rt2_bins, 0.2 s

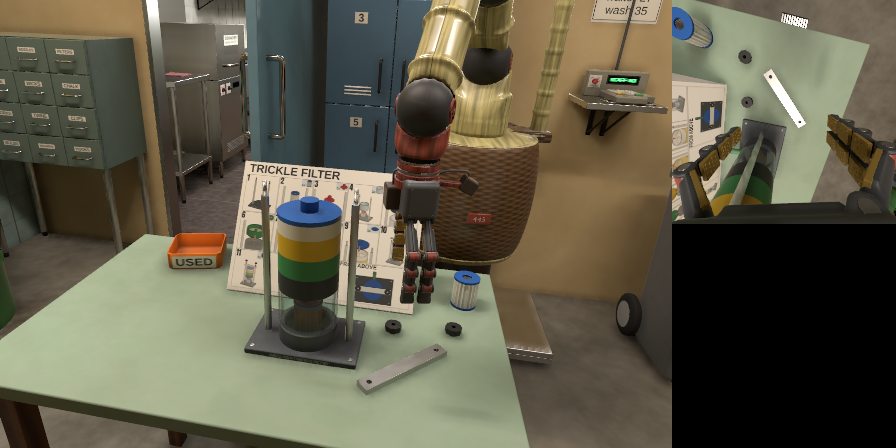R 657 -236 186, 0 -1 -100, 99 12 0, 128. Camera 1337 -331 572, -92 -3 -40, -5 100 4

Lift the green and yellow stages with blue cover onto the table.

0 123 116 165 127 128 83 0
